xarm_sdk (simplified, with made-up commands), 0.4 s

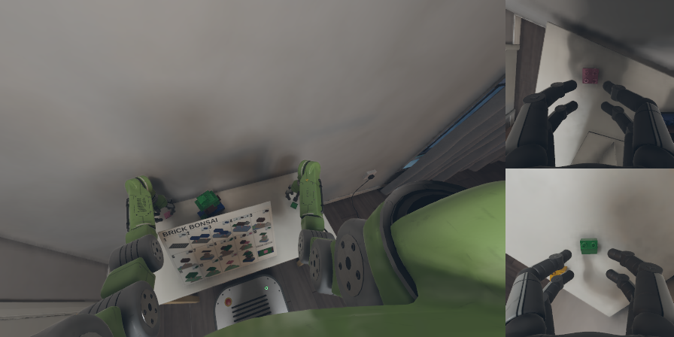R 450 -366 56, 0 0 -100, 73 68 0, 53, tips 18 -34 147, 18 35 146, -18 34 147, -18 -34 147. L 562 294 60, 0 0 -100, 34 -94 0, 38, tips 18 27 147, 18 -27 147, -18 -27 147, -18 27 147. Base. Camera 104 -21 909, 57 -17 -81, -29 -96 0
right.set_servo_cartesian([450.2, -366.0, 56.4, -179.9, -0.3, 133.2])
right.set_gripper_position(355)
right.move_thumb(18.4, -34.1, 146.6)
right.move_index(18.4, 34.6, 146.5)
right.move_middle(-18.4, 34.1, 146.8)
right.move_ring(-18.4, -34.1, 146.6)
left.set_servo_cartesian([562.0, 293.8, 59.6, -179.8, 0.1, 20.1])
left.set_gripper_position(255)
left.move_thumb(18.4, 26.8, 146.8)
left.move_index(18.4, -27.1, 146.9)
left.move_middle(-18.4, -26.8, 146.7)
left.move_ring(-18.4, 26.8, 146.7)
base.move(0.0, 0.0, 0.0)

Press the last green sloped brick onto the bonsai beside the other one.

right.set_servo_cartesian([450.2, -365.9, 26.5, -179.9, -0.2, 133.2])
right.set_gripper_position(225)
right.move_thumb(18.4, -26.6, 146.1)
right.move_index(18.4, 25.5, 145.5)
right.move_middle(-18.4, 24.6, 145.8)
right.move_ring(-18.4, -24.7, 145.6)
left.set_servo_cartesian([562.1, 293.6, 59.5, -179.8, 0.1, 20.1])
left.set_gripper_position(258)
left.move_thumb(18.4, 27.0, 146.8)
left.move_index(18.4, -27.1, 147.1)
left.move_middle(-18.4, -26.9, 146.9)
left.move_ring(-18.4, 27.3, 146.9)
